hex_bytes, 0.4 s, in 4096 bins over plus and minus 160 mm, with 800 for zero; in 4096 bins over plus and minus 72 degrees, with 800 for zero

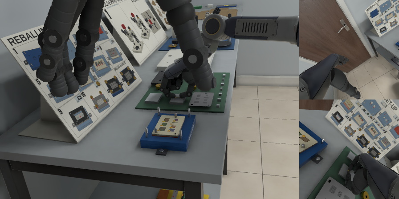R 49 379 829, -2 100 1, -97 -2 23, 3, tips 17 33 106, 19 59 108, 6 44 67, -10 40 59, -21 40 54. L -20 88 248, 0 100 0, 96 0 -29, 96, tips 15 12 123, 21 -106 124, 4 -106 125, -13 -107 122, -28 -104 102. Base. Camera 390, -4 41 91, 100 9 0

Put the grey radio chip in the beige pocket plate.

8EF7F560A800800805FEC80480C7FB7FF7F17F88008007E280180C7F67FB80D7F8800800800800800800000800800800800800800800800800800800800800800800800800800
